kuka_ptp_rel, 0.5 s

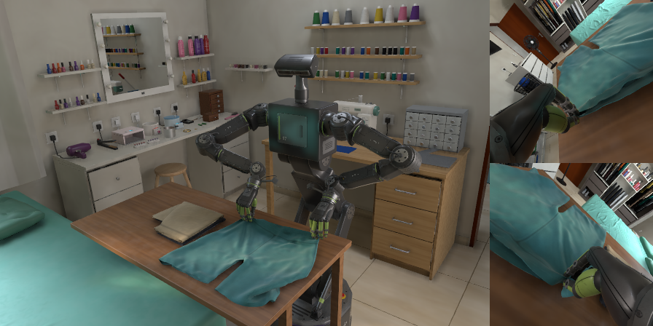R joints 70 28 -114 124 -162 82 -74, 357 -50 826, 0 1 -100, 99 12 0, 1, tips 16 36 124, 23 51 126, 4 54 124, -12 44 120, -27 49 110. L joints 56 74 -114 139 -15 -69 105, 317 267 835, 17 2 -98, -98 -7 -17, 0, tips 16 -37 125, 22 -50 125, 8 -50 127, -13 -47 121, -28 -49 109. Torso joints 458. Base. Camera 1486 990 1644, -69 -64 -34, -67 74 -5

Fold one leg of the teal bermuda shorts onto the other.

R: PTP_REL {A1 -2.94, A2 -0.62, A3 -1.62, A4 1.32, A5 -0.73, A6 1.60, A7 1.71}
R: GRIP(0.0)
L: PTP_REL {A1 -4.92, A2 -0.64, A3 -1.81, A4 -0.20, A5 -3.48, A6 -1.05, A7 2.27}
